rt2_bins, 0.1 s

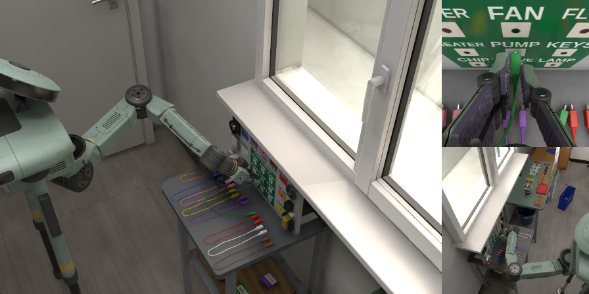R 805 -213 852, 65 -5 -75, -8 -100 0, 11. Base. Camera -63 -1390 2361, 39 63 -68, 84 -54 -1

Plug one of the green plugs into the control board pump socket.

0 130 128 128 128 128 128 254 128 128 128
